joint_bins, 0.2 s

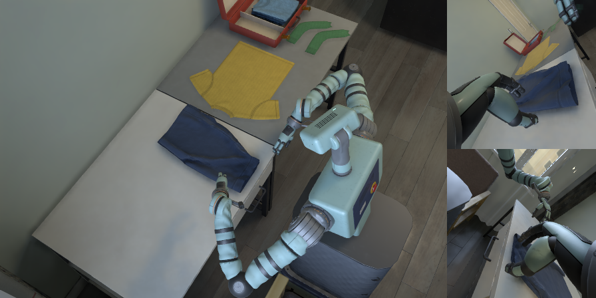R joints 56 78 -40 144 99 -50 14, 358 -93 263, 5 24 -97, 23 94 25, 47, tips 12 9 104, 18 69 105, 3 69 105. L joints 34 64 -9 126 100 -67 13, 479 181 269, 18 -27 -95, -55 77 -32, 48, tips 12 -9 105, 18 -70 105, 4 -70 105. Torso joints 160. Base. Camera -47 842 1955, 31 -41 -86, -85 -53 -6

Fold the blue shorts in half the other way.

96 84 163 129 99 71 180 153 128 128 128 128 128 128 128 128 128 130 124 117 138 98 127 162 155 128 128 128 128 128 128 128 128 128 129 128 128 128
